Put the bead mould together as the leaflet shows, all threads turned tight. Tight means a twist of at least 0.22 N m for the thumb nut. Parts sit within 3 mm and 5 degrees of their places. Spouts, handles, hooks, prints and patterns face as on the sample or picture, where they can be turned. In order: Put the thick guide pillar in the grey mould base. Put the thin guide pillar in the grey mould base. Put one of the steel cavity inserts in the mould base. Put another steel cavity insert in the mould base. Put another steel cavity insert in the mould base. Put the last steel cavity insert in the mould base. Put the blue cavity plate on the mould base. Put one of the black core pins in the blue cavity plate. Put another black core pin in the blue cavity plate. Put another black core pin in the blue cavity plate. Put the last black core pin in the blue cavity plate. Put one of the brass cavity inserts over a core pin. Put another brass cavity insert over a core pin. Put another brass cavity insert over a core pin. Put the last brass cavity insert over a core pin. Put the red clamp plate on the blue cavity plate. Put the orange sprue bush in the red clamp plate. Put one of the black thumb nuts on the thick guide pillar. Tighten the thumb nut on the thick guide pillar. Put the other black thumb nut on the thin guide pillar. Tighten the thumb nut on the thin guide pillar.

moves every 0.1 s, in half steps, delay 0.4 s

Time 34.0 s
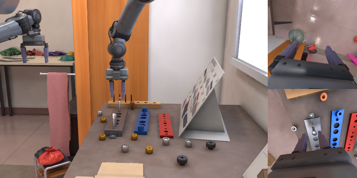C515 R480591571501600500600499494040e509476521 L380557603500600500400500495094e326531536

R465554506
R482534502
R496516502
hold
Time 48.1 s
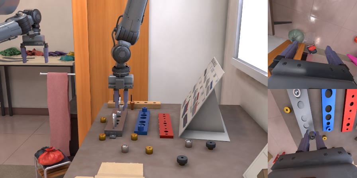C515 R484592531500600501600500493025e512458504 L379557603500600500400500495094e326532537

R500528500
hold
hold
hold
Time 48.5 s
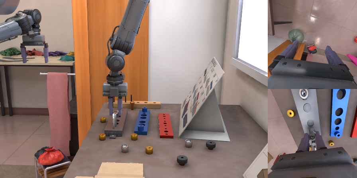C515 R481602533500600500600500493025e512467508 L379557603500600500400500495094e326532537

hold
R500502500
R500504500498498499500
R501506498
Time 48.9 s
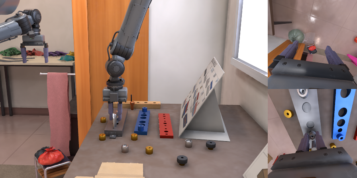C515 R481605533500600501600500493025e512470509 L379557603500600500400500495094e326532537

R500508500
R500510500
R500510500
R500510500
R500510500
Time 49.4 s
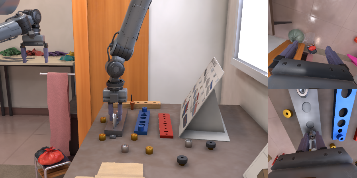C515 R481607533500600500600500494025e511471510 L379557603500600500400500495094e326532537

R500508500
hold
R500500500
hold
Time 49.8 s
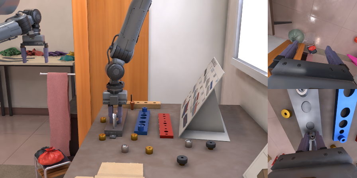C515 R481609533500600500600500494025e511473510 L379557603500600500400500495094e326532537

hold
hold
hold
hold
R500500500500500500511
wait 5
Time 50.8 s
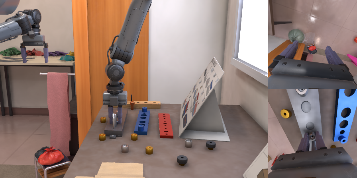C515 R481610533500600500600500494025e511474511 L379557603500600500400500495094e326532537

R500498500
R500486500
R500470500500500500504
R501448498
R502432494
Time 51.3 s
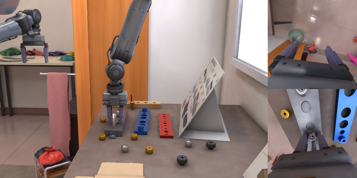C515 R481610533500600500600500494036e511474511 L379557603500600500400500495094e326532537

R505436482
R507450467
R512470441
R517486423
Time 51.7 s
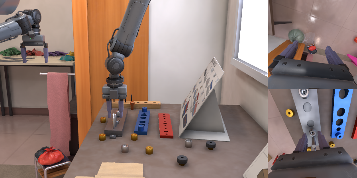C515 R481599532500600500600500494040e512465507 L379557603500600500400500495094e326532537

R519496415
R519504415
R518520417
R518534417
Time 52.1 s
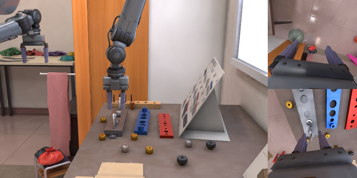C515 R483591523500600500600500494040e512456502 L379557603500600500400500495094e326532537

R519542415
R519544415
R518542421
R515540433
